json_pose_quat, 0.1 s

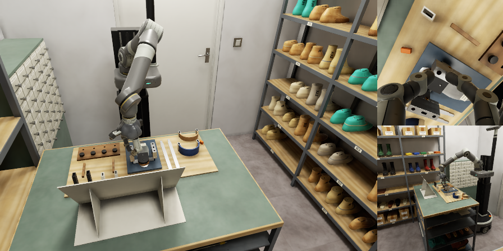R 666 -63 125, -8 -4 -100, -87 -49 9, 18, tips 0 -22 176, 30 124 157, 0 19 178, -30 125 157. Base. Camera 1594 -71 858, -80 25 -55, 27 96 4
{"arm": {"position": [0.666, -0.063, 0.125], "rotation": [0.036, 0.864, -0.502, -0.024], "gripper": 0.018, "thumb": [0.000, -0.022, 0.176], "index": [0.030, 0.124, 0.157], "middle": [0.000, 0.019, 0.178], "ring": [-0.030, 0.125, 0.157]}, "base": [0.000, 0.000, 0.000]}

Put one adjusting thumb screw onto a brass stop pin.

{"arm": {"position": [0.664, -0.064, 0.130], "rotation": [0.036, 0.866, -0.498, -0.024], "ring": [-0.030, 0.124, 0.157]}}
